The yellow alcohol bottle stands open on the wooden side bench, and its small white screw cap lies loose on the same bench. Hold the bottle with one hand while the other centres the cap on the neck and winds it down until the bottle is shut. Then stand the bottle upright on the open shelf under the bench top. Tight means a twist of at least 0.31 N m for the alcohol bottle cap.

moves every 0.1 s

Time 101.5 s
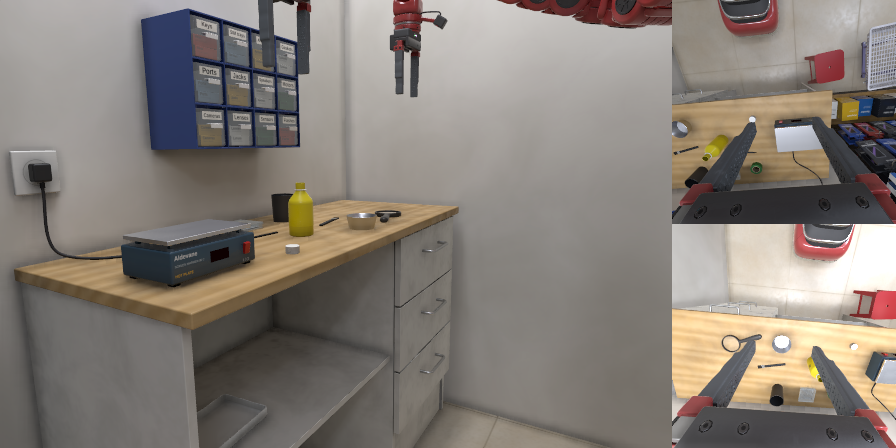C510 R543471546500600500448500414080e588409526 L480471442500600500448500414080e516409409

R501499499 L501499499
R501501499 L501501499
R501506499e497506500 L501506499e499506502
R501513499e498513500 L501513499e499513503
R501521499e498521500 L501521499e499521502
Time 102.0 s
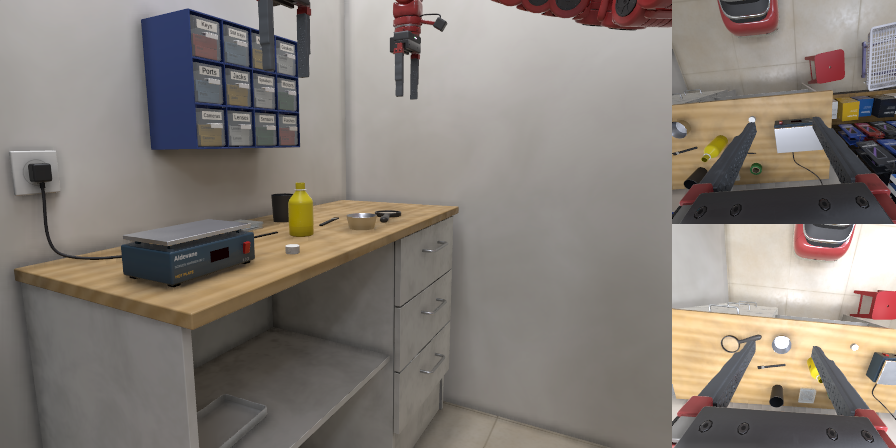C510 R543473546500600500448500414080e588412526 L480473442500600500448500414080e516412409

R501528499e498526500 L501528500e500526501
R501527499e498526500 L501527500e500526501
R502525499e498525500 L501525499e499525502
R502524500e498524500 L502524499e499525502
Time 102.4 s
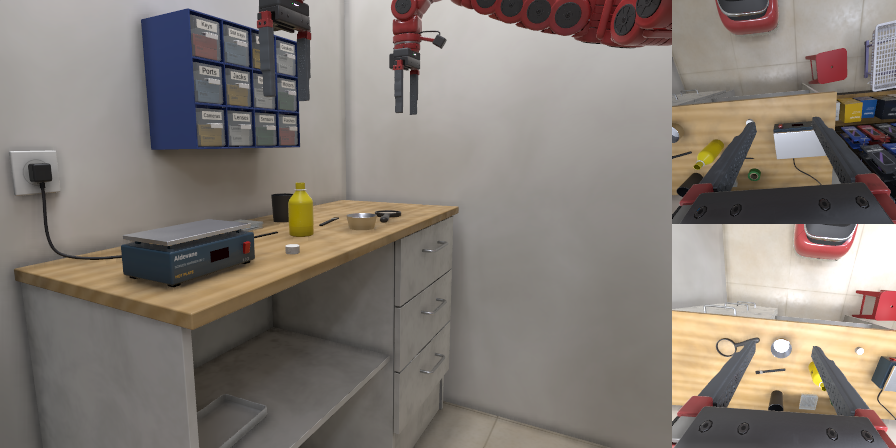C510 R543483546500600500448500414080e588421526 L480483442500600500448500414080e516421409

R502525500e498525500 L502525499e499526502
R501526499e498526500 L501526499e499526502
R501524499e497524500 L501524499e499524502
R501521499e498522500 L501521500e500521502
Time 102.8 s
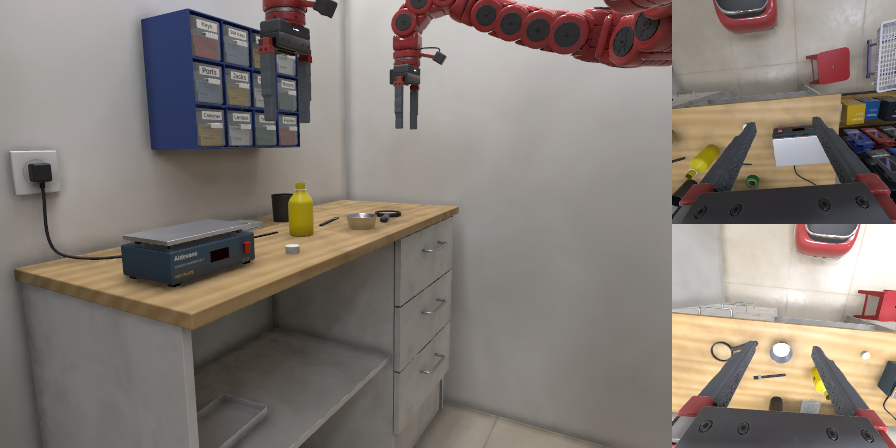C510 R543493546500600500448500414080e588430526 L480493442500600500448500414080e516430409

R501523499e498523500 L501523499e499523502
R501521499e498521500 L501521499e499522502
R501520499e498520500 L501520499e499521502
R501519500e498519500 L501519500e499519503
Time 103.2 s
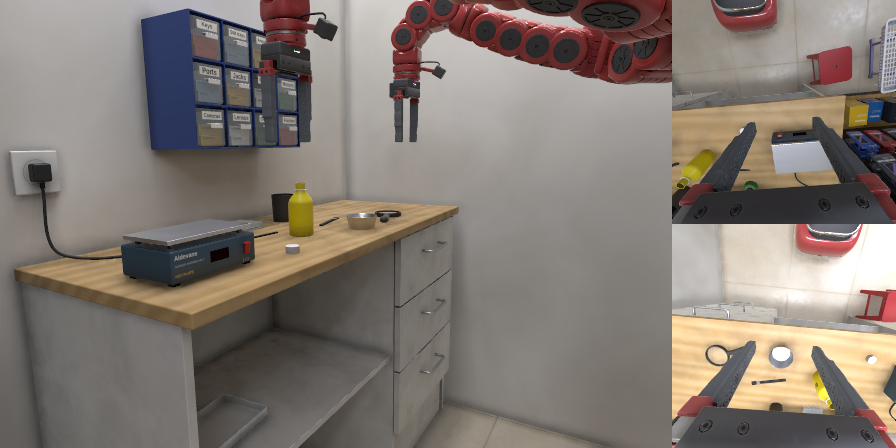C510 R543501546500600500448500414080e588438526 L480500442500600500448500414080e516438409

R501518499e498520500 L502519500e500520502
R501515499e497518500 L501515499e499517503
R501508499 L501508499
hold
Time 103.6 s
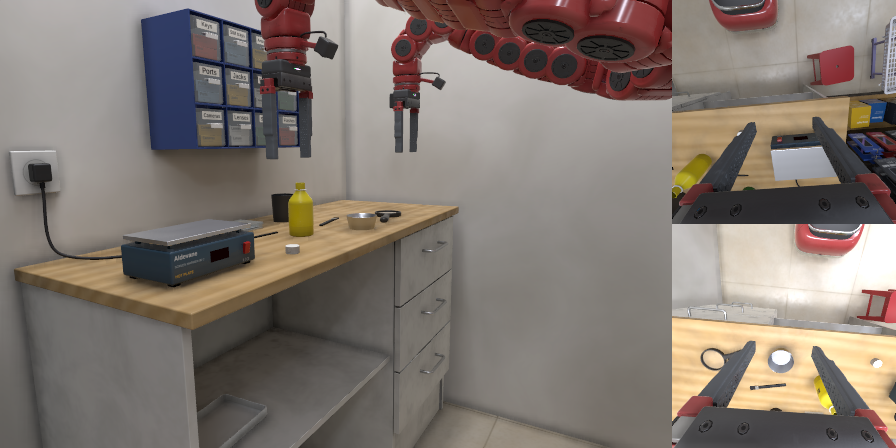C510 R543506546500600500448500414080e588444526 L480506442500600500448500414080e516444409

hold
hold
hold
hold
R494503499501499503500 L501502505501500501472
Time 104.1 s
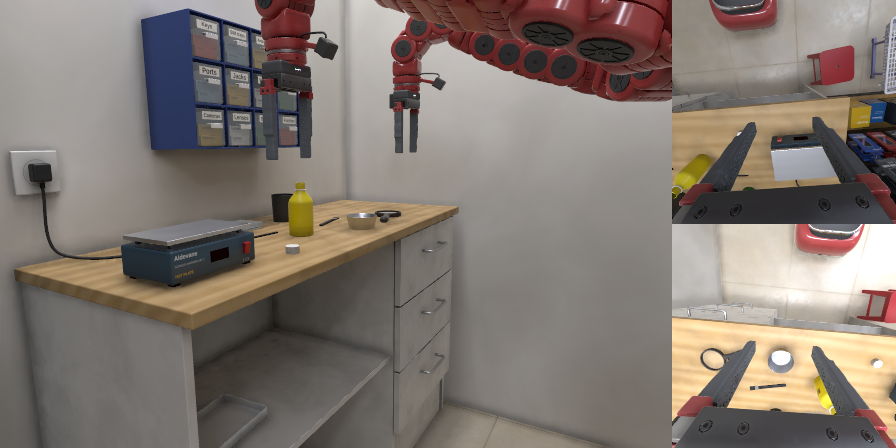C510 R543506546500600500448500414080e588444526 L480506442500600500448500414080e516444409

R484508498503499508500 L501506513501501502500
R466517495506498515500 L502513526502502503500
R454523492508497521500 L503519536503503504500
R457520492508497520500 L503517534503503504500
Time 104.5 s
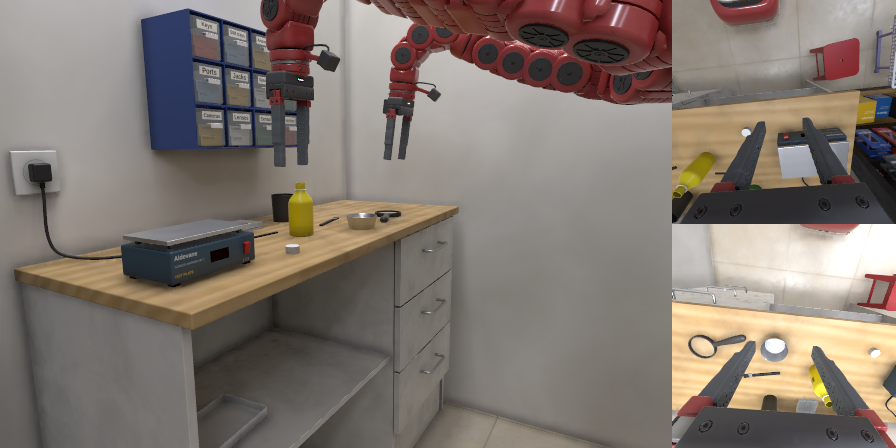C510 R533512544486599505450498413080e589451524 L480510450497600502447500415052e517446414

R469512493506498515500e506518491 L502512525503502504500e503520517
R480506495504499511500 L502507516
R483503495504498509500e497532489 L502507513502501502500e500512509
R482502496504497509500e489546482 L501506512501501502500e501504509
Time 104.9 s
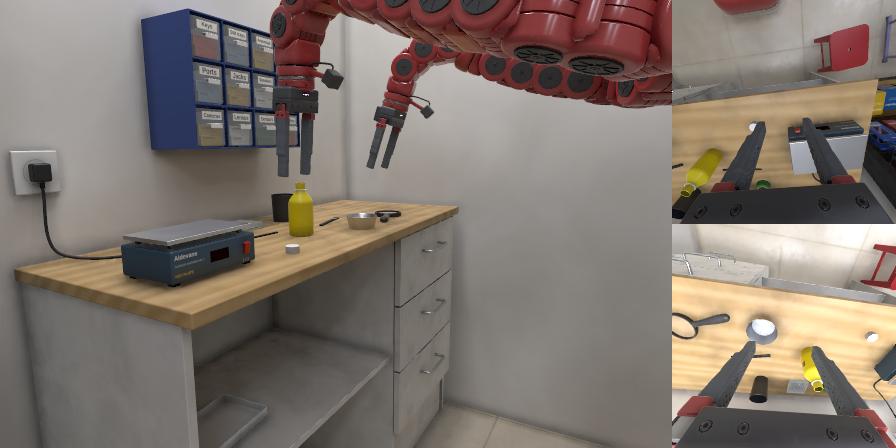C510 R525516543472596510453496412080e591458520 L480514457494600504445501416052e518451418

R484505496503499509500e483552475 L502506512501501502500
R487510497502500508500e483546474 L501506513501501502500
R485508496504500509500e482539468 L501506515502501502500
R481509494506499512500e479541459 L501509520502502503500
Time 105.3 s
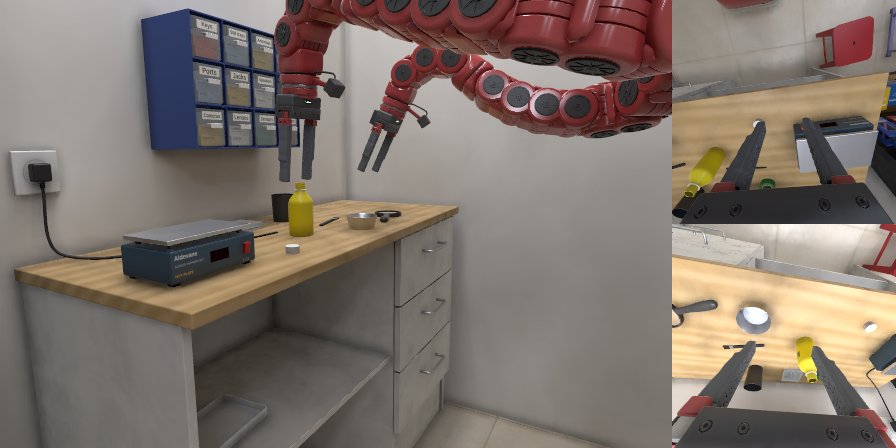C510 R518518541460591513455493411080e585474511 L480517462492600506444500417052e519452421

R477512492507500514500e480541453 L502512525503502503500e504516519
R475514491508500516500e483541451 L503515529503502504500e506518522
R470515490511500519500e486544446 L502521535503502504500e505518524
R466515489514500523500e489552441 L500526539504503506500e508521527
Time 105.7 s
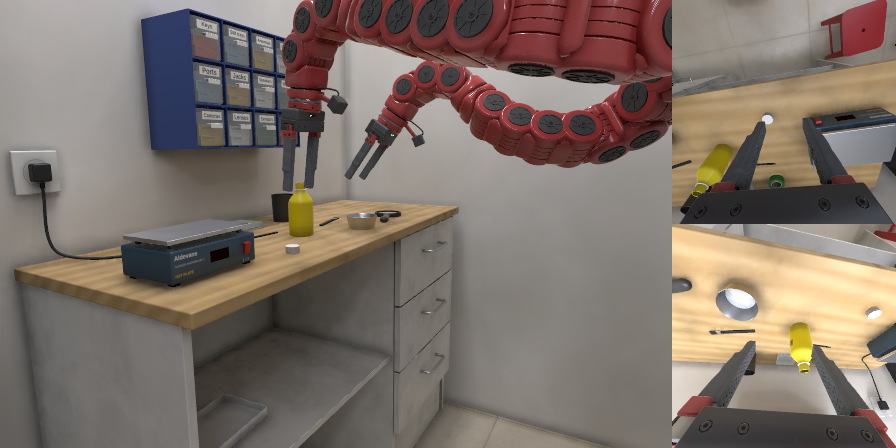C510 R509522539444580520457492410080e580489494 L481523472489599509442501419052e521457428

R466517487516501524500e493557442 L498532540504504506500e507527528
R468516486518502525500 L497538536504504506500
R470512486517503524500 L495541527504504506500
R474509487516503522500 L494538519504503506500
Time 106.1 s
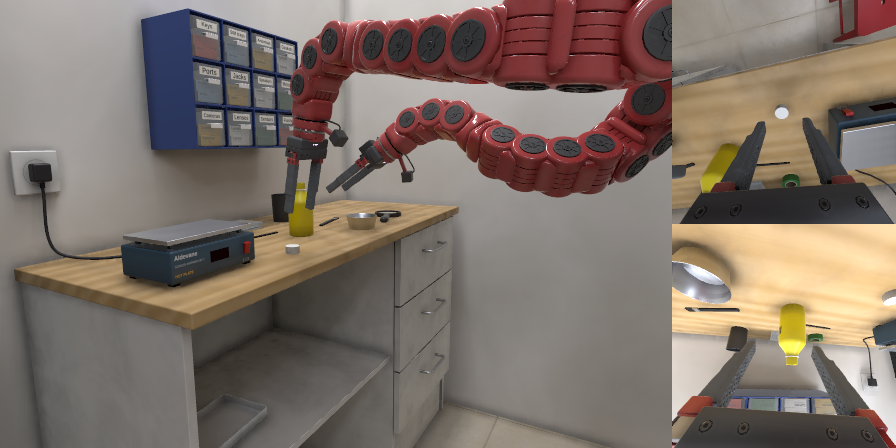C510 R497528534424556533458497409080e579507475 L479536485483598514438500422052e523466437

R481505490512502516500 L494528510504502505500
R488501492508501512500 L496519505503501504500
R494499496504501507500 L498510502
Re501517502
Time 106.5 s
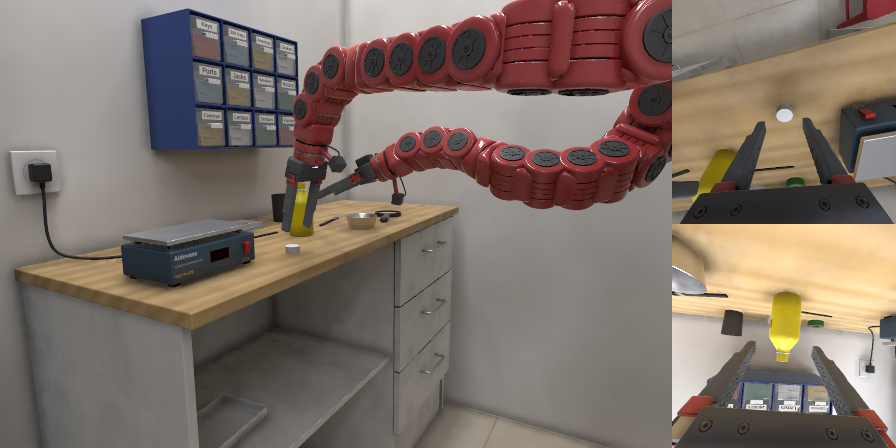C510 R492530532418541540456500410080e582515468 L477544488479596517437500423052e523470438

R499498499 L500500499
hold
hold
R501499499
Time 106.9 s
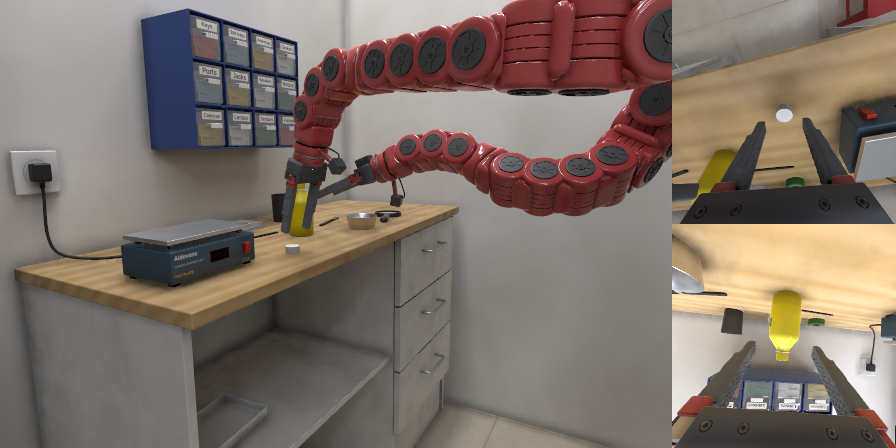C510 R492530532417539541456500410080e582518469 L477544488479596517437500423052e523471438

hold
L501498500
R501498499
hold
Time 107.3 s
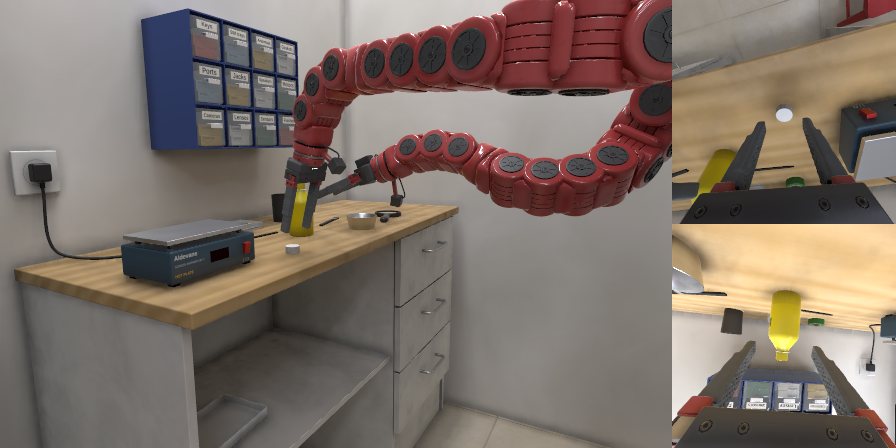C510 R492530531417539540456500410080e582518469 L477544488479596517437500423052e523471438

R502498499 L501499499
hold
hold
hold
R494502502 L500508501
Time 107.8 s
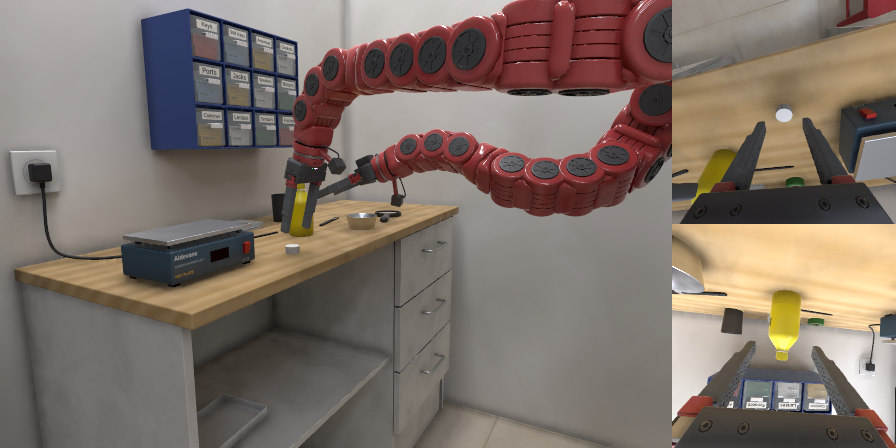C510 R492530531417539540456500410080e582518469 L477544488479596517437500423052e523471438

R486505506 L498517502
R476510512 L496525504500501500500
R469514516 L496525505
R466517518 L497520503
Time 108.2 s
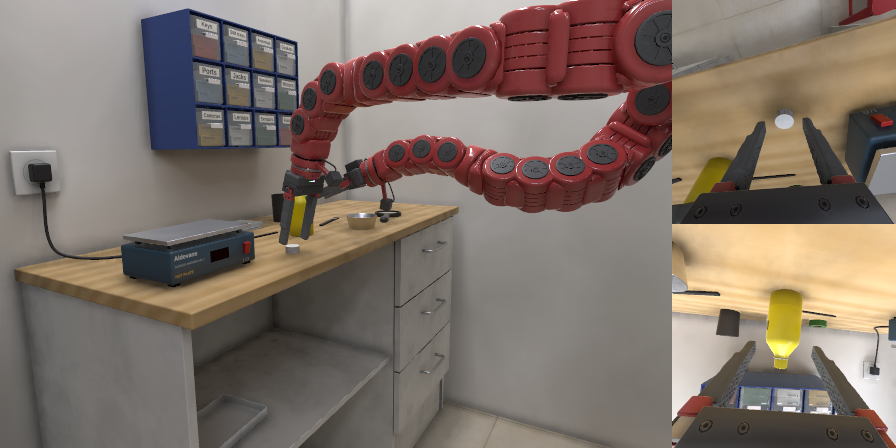C510 R484533534417539541456500410080e579518476 L475552490479596518436500423052e522475441

R466518518 L499513501
R470515516 L500506499
R476512514
R484508510 L501499499
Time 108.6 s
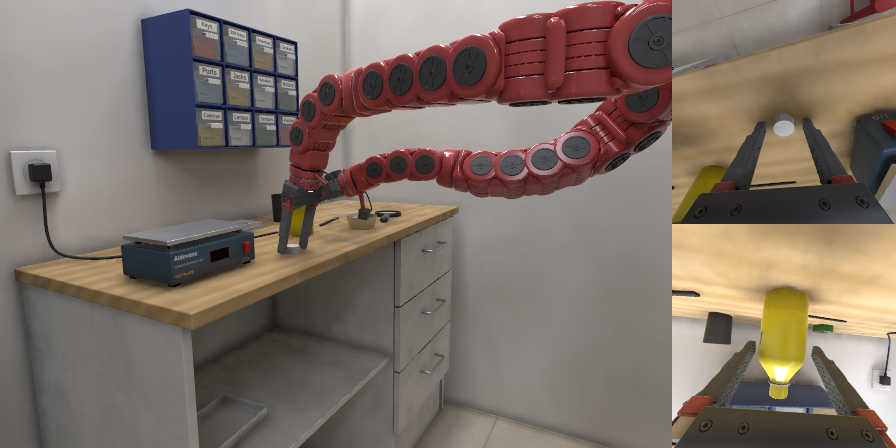C510 R473540540418539541456500410080e574516490 L475556490479596518436500423052e522478442

R490503506500499500496 L501498499500500500496
R496502502500499500500
hold
R500498501500500501496 L502499499500500500496
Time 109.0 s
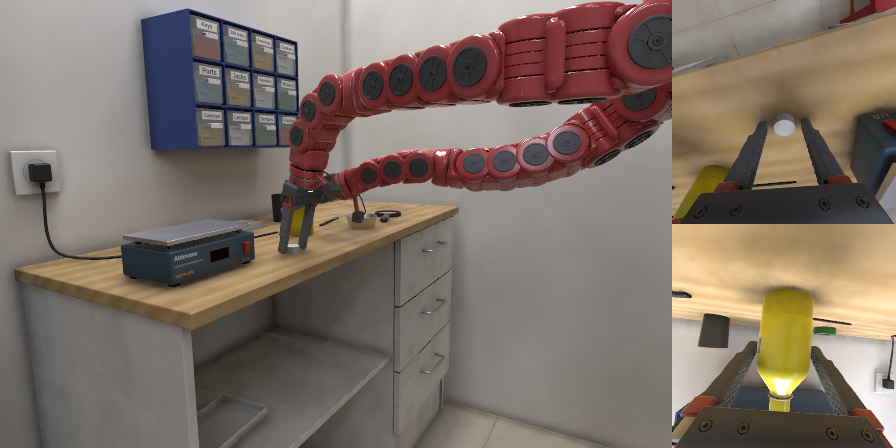C510 R470541542417539540456500410076e573514493 L475556490479596517436500423048e522478442

hold
R501498500500500500496 L502499499500500500496
R501498499
R501498499501500500496 L501498499500500500496
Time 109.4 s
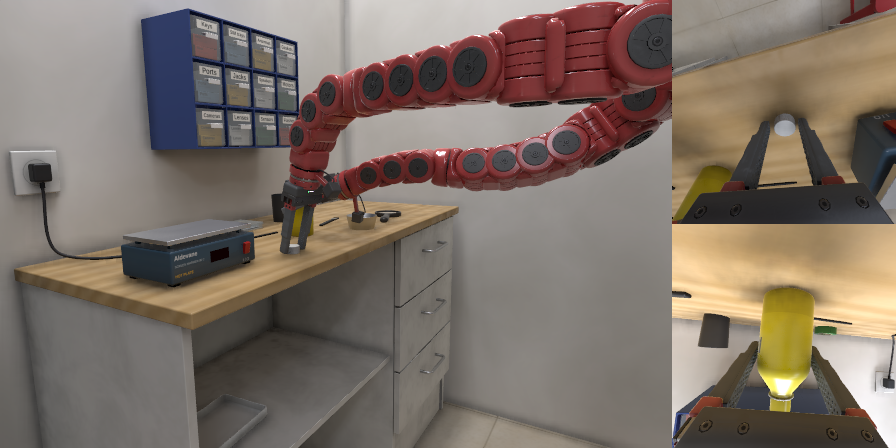C510 R470541542417539540456500410068e573514494 L475556490479596517436500423040e523478442

hold
R501498499500500500496 L501498499500500500496
hold
R501498499500500500496 L502499499500500500496
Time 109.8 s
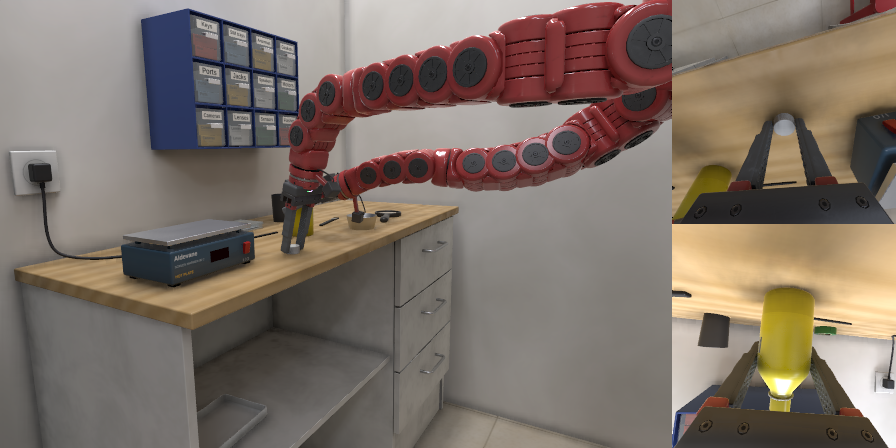C510 R470541542417539540456500410061e573514493 L475556490479596517436500423032e522478443

R501498500
R501498500500500500496 L502499499500500500496
hold
R501498499500500500505 L502499498500500500496
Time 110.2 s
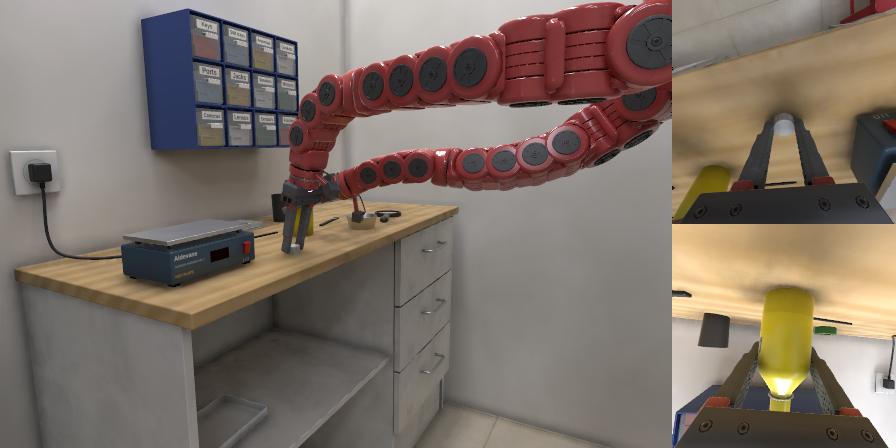C510 R470541542417539540456500410060e572514494 L475556490479596517436500423029e523478443

R501498499
R501497499 L501498499
R501496499 L501497499
R502493499500499500500 L501495499
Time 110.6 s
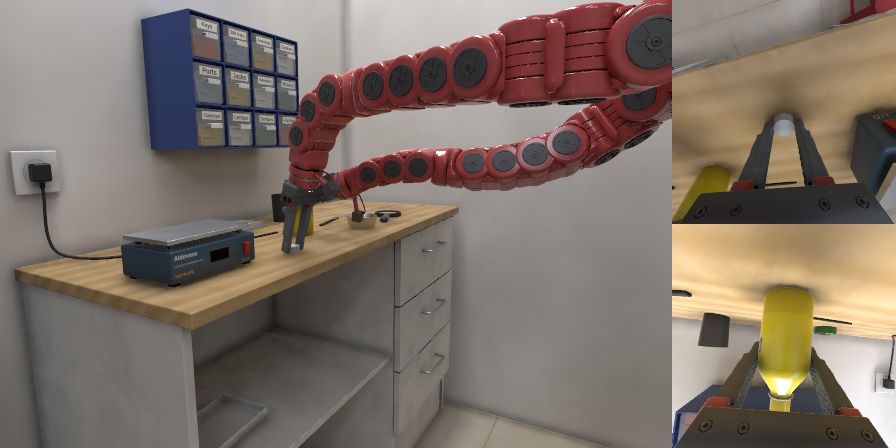C510 R470541542417539540456500410059e572514493 L475556490479596517436500423029e522478443

R505488497500498500500 L503492499
R512478492500496500500 L503486497501497500500
R520471484500494500500 L504480496501494500500
R530474476500492500500 L506476497500491500500
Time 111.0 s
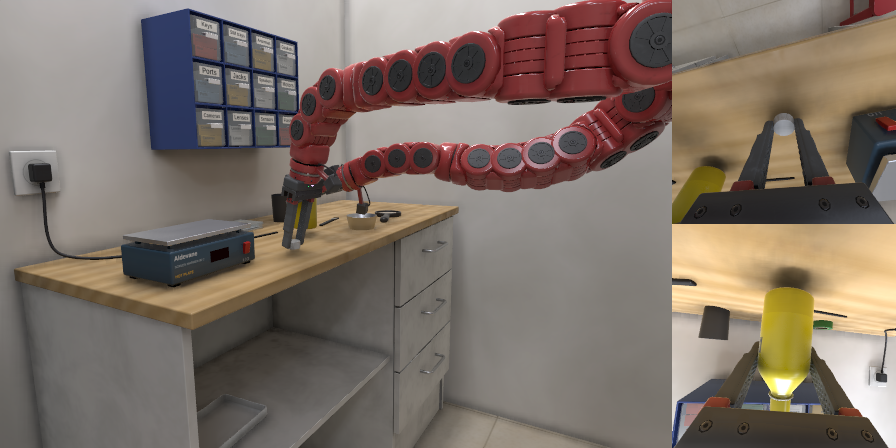C510 R473535540416539537460500408059e575513491 L475552490479596517438500421029e523475441

R539479470500491501500 L507474497500489500500
R545487467500491501500 L510474499500487500500
R549494466500491500500e511500468 L513476499500487500500e508484502
R550499465500491500500e516501454 L517479500500486500500
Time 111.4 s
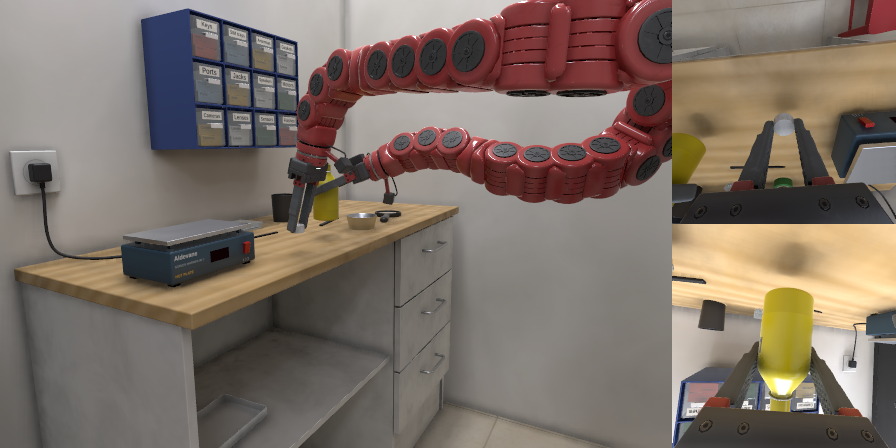C510 R488529529412539528470500405059e582513475 L478543489476596514450500413029e525470441

R551502465500491499500e517507460 L520482502500487500500
R550502463500491499500e519518468 L522484504500487500500
R551501461500490499500e525525477 L524487505500486500500
R553499458500489500500e530527482 L528490505500485500500
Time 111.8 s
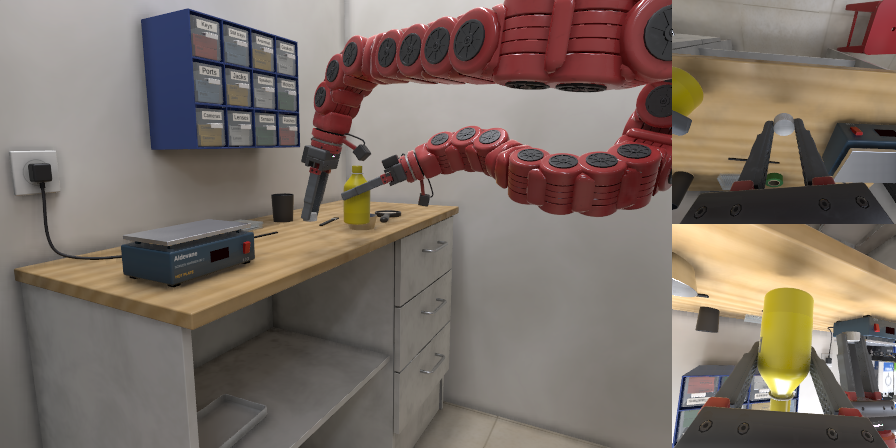C510 R506530518410539518480500402059e590517462 L485538491474596510465500406029e530466442

R550497460501489501500 L531493506500484500500
R544497465501490500500 L531495506500484500500
R532504473501492500500 L531497506500484499500
R522512482500495500500 L531499506499484499500
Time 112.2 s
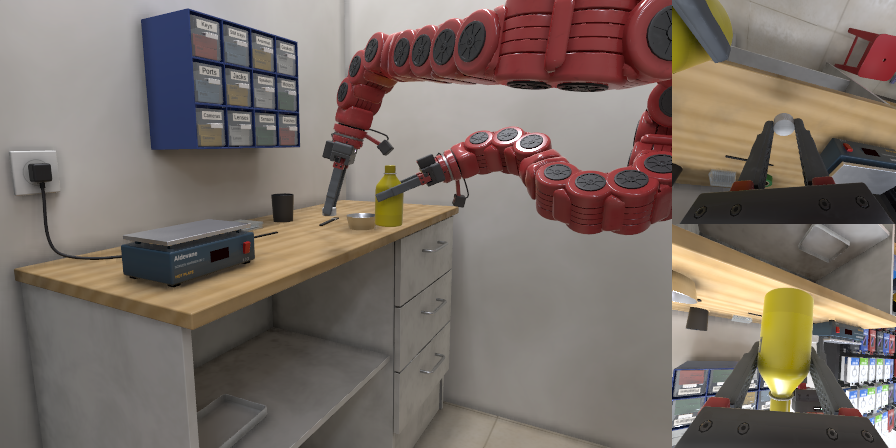C510 R523530506408538509491501400059e600523457 L496536493473596505484501401029e537466446

R512528489 L531499507499484500500
R506541495 L531498508500484500500
R502550498 L531497507500485500500
R501556498 L531497507500485500500
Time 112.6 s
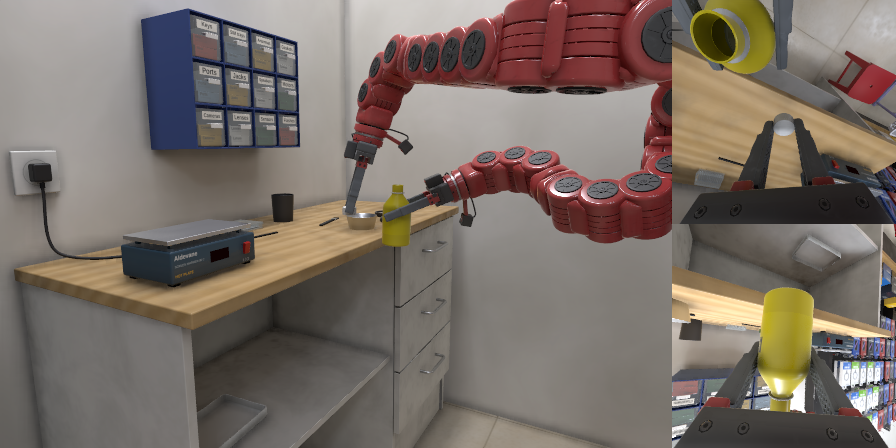C510 R525543504408538506493500400059e605529454 L506536496473596499504500400029e543467450

R501554499500500499500 L531498507500485500500
R501550499e508521500 L532500507499484500500
R502539499e506516501 L532502506499484500500e517499518
R502526499e504511501 L532503507500484500500e517495518
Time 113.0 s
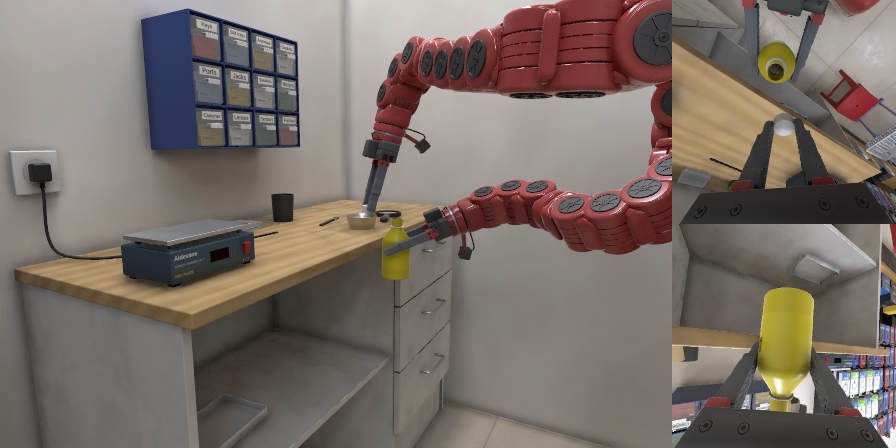C510 R525560504408538506493500400059e608537454 L517536499473596494523500403029e550468456

R501514498e502507501 L531505506500484500500e516496516
R501505498e500503501 L530506506500484500500
Re499501502 L526507505500485500500e514501516
R501499500e499500501 L523509504500487500500e511497514
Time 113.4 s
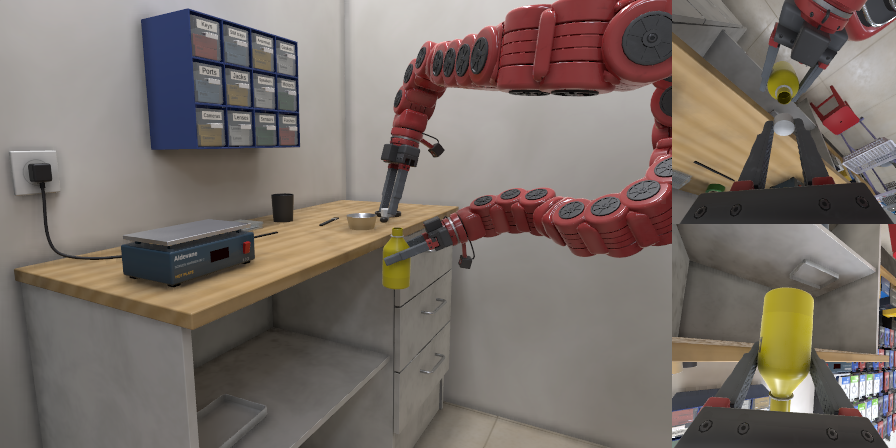C510 R525564503408539506493500400059e609539454 L527539502475596489541500409029e556467462

L517508502500490500500e508495511
L512506501500494500500e506499508
L506503501
L503501500501499500500
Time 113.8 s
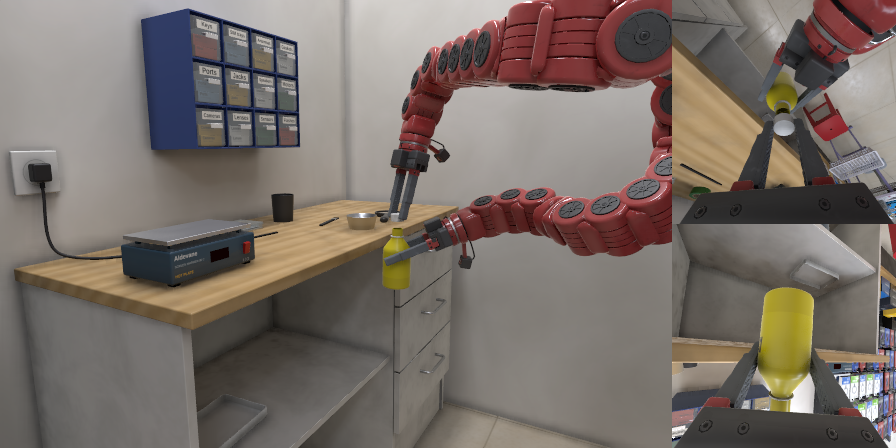C510 R525565504408539506493500400059e609539454 L532542503476596486549500413029e558466464

hold
hold
hold
hold
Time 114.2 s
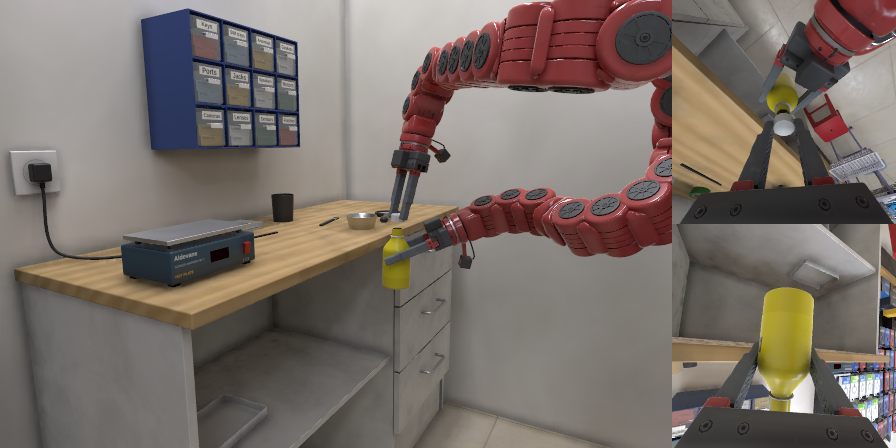C510 R525564504408539506493500400059e609539454 L532541503476596487550500413029e558466464

hold
hold
L501498498
hold
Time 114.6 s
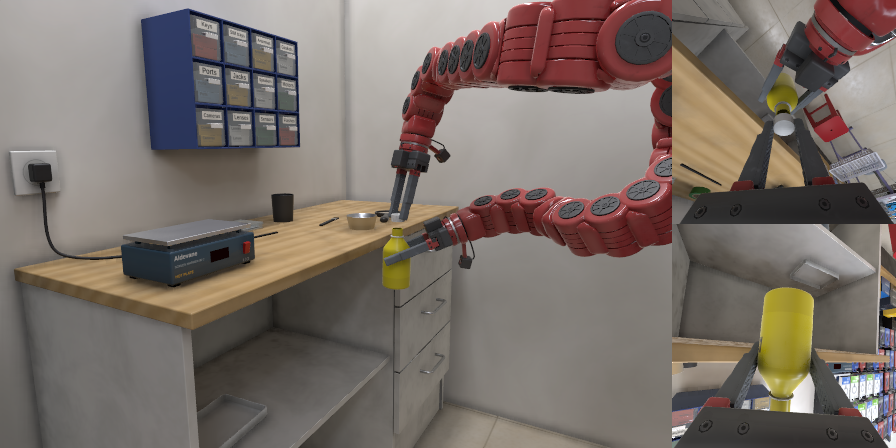C510 R525564504408539506493500400059e609539454 L532541503476596487549500413029e558466464

hold
hold
hold
L500500499500500500504
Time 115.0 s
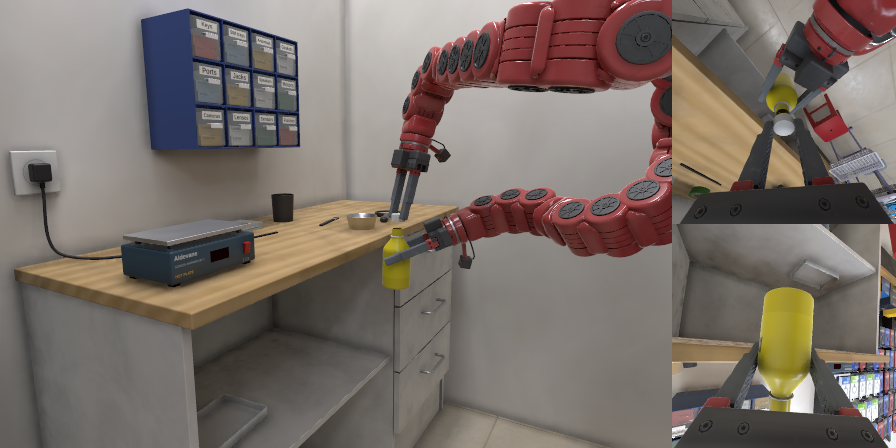C510 R525564504408539506493500400059e609539454 L532541502476596487550500413029e558466464

L500502499
L500504500
L500505500
L500505500
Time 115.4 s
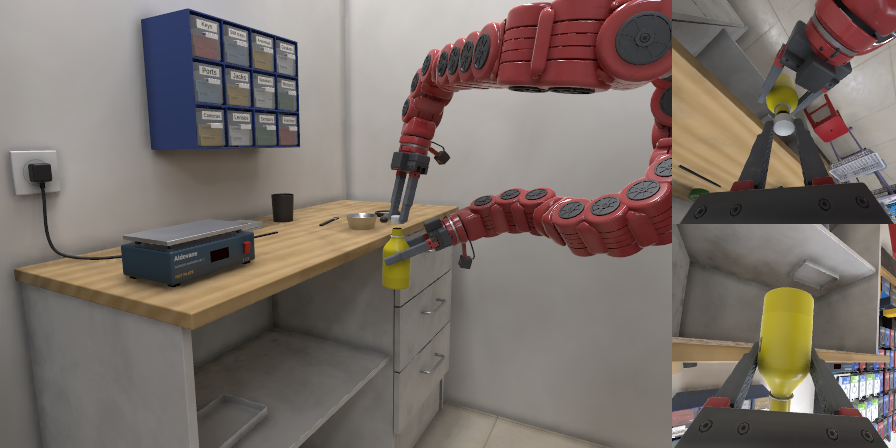C510 R525564504408539506493500400059e609539454 L532543503476596486550500413029e558467464

L500505499
L500505499
L500505498
L500505499
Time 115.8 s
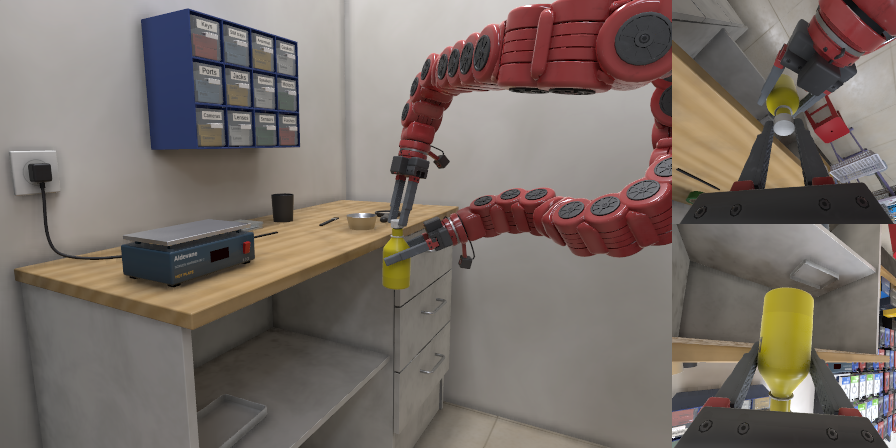C510 R525564504408539506493500400059e609539454 L532545503476596486550500413029e558468465

L501505499
L501505499
L501506499
L500506499
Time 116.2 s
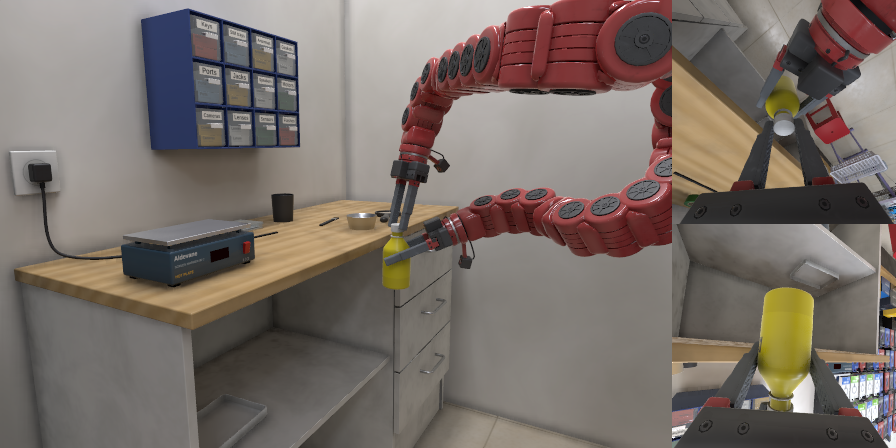C510 R525564504408539506493500400059e609539454 L532547503476596486550500413029e558469465

L500506499
L500504499
R501498499 L501498499
hold
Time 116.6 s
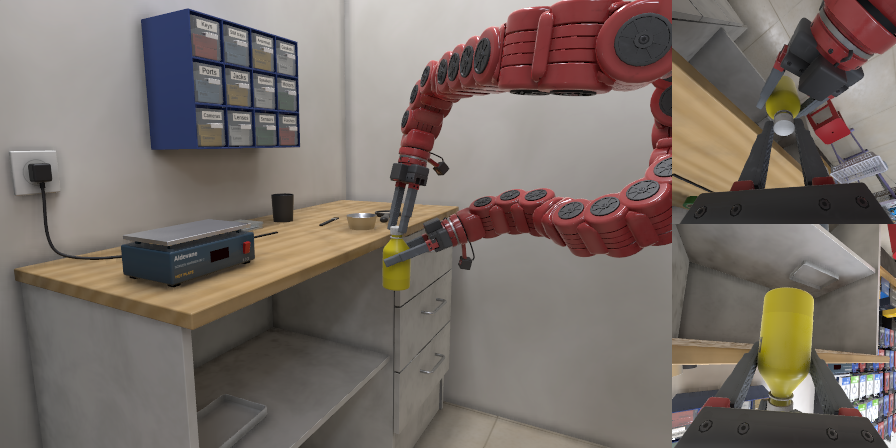C510 R525565504408539506493500400059e609539454 L532549503476596486550500413029e558470465

hold
hold
hold
hold
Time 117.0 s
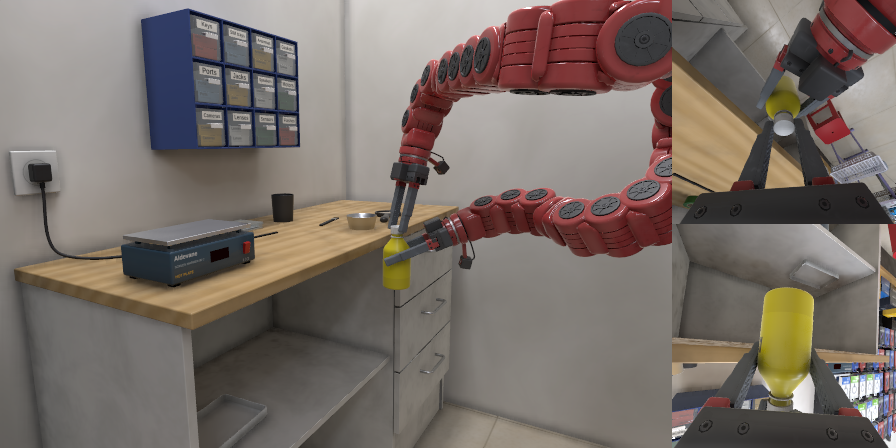C510 R525565503408539506493500400059e609539454 L532548503476596487550500413029e558470465

L501498499500500500515
hold
hold
L500499499
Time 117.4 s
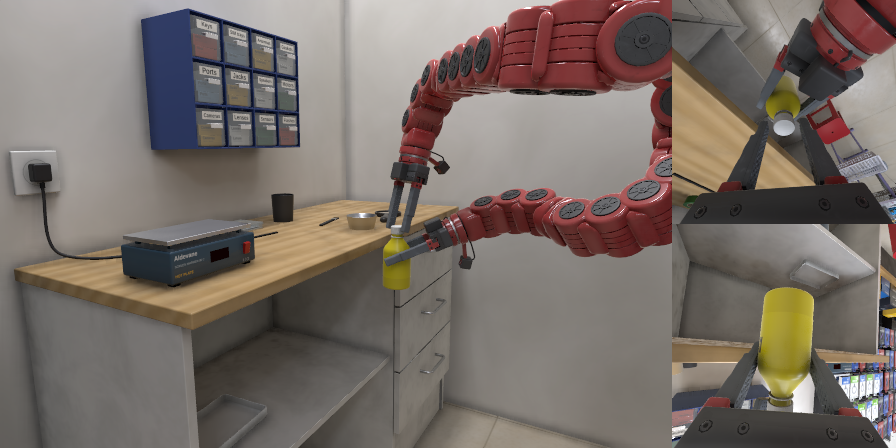C510 R526565503408539506493500400059e609539454 L532548503476596486550500413044e558470465

L500499499501495499500
L500499499502486497500
Re499500501 L501500499506473494500e486498502
L502500499509459492500
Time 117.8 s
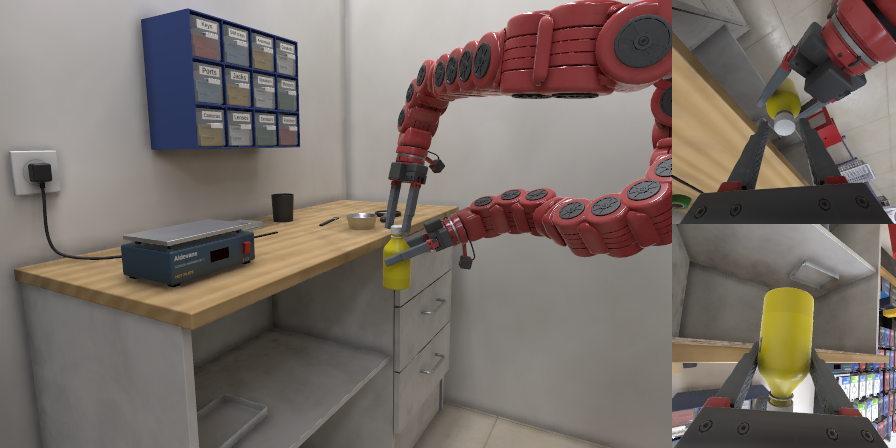C510 R526565503408539506493500400059e609539454 L532548503481597486562500421044e556470465

Re499500501 L502499499512451492500e476496489
L502499499514448493500e477498481
L501499499513454495500
L501499500510465497500
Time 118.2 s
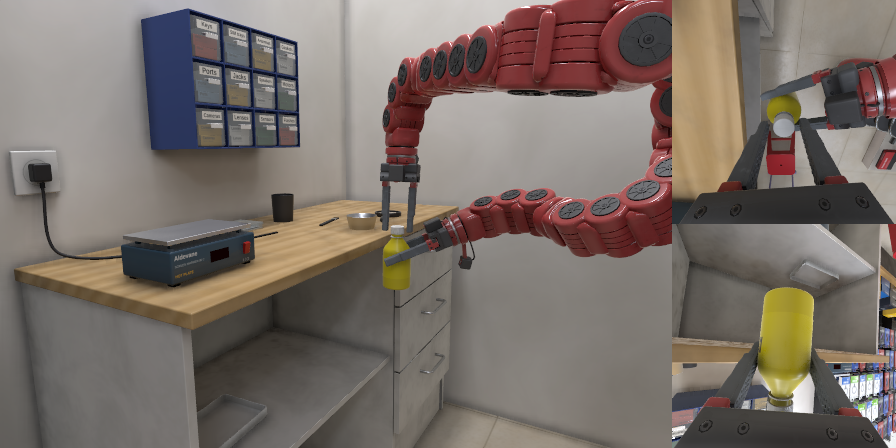C510 R525565503408539506493500400059e609539454 L532549503495600493593502463044e549469460

L501499500506479498500
L501499500503490499500
L500499499502496500460
L501499499501499500460
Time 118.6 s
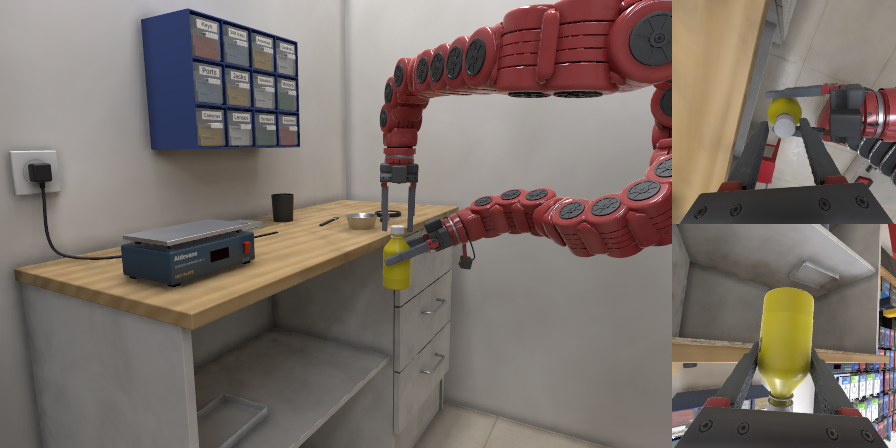C510 R526565503408539506493500400059e609539454 L532549503498600500599502489044e547471456

L501499499500500500460
R501498500 L501498499500501500471
hold
hold
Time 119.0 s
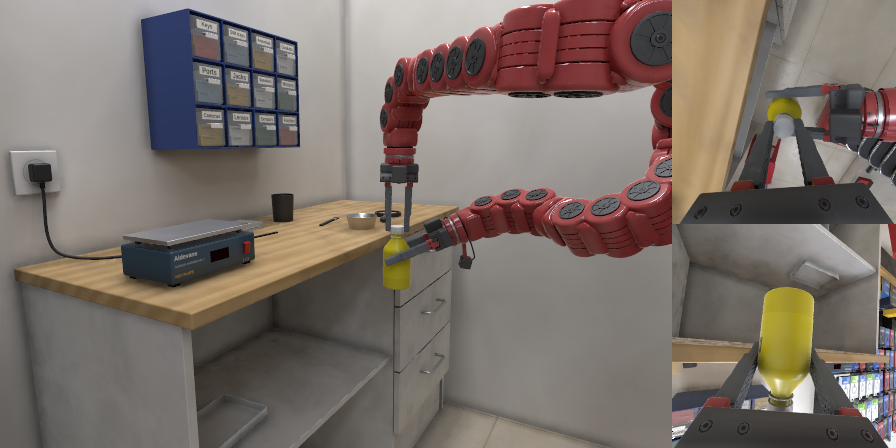C510 R526565503408539506493500400059e609539454 L532549503498600500599502488029e547471456

hold
hold
L501499499499515500504
L501500499499532500500
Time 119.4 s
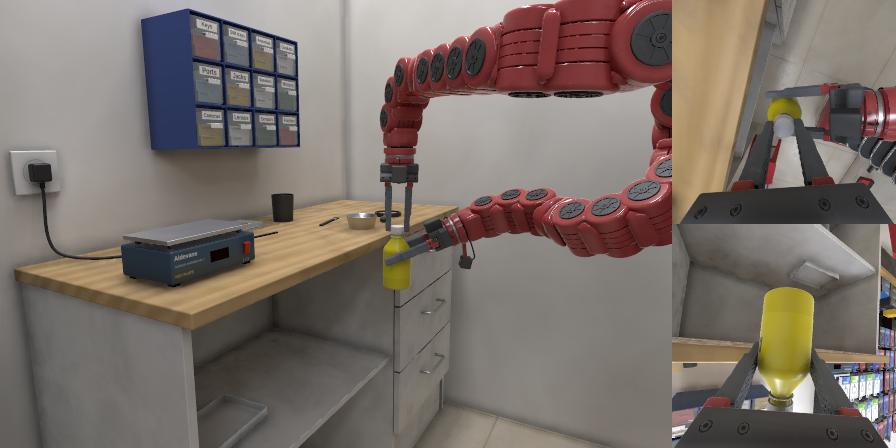C510 R526565503408539506493500400059e609539454 L532549503498600500599502485029e547471456

L501500499499550500500
L501500499499561500500
L501499499499567500500
L500500499499569500500
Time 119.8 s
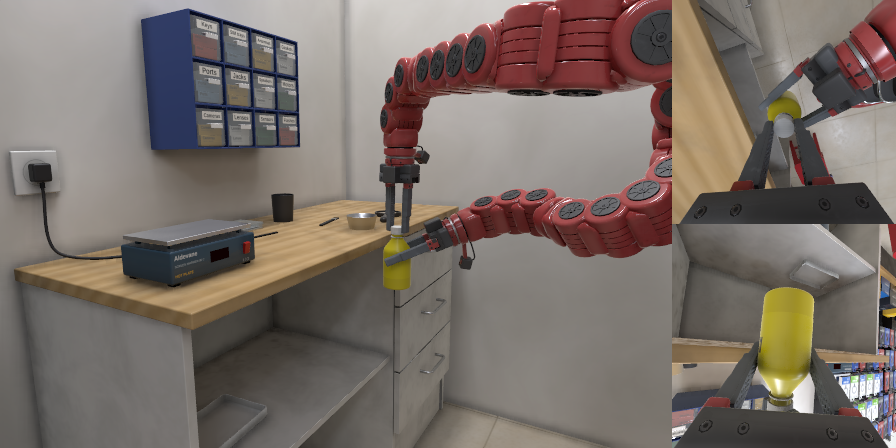C510 R526565503408539506493500400059e609539454 L532549503498600501567502426029e547470455

L500500499499569500500
L500500499499569500500
L501499499499569500500
L501499499498569500500
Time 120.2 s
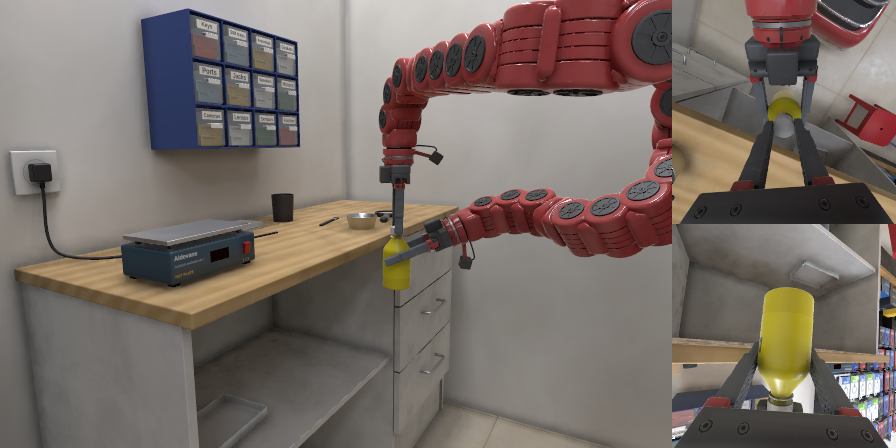C510 R525565503408539506493500400059e609539454 L532549503499600501490501400029e546470455

L501500499498569501500
L501500499499569501500
L501500499499569500500
L501500499499569500500
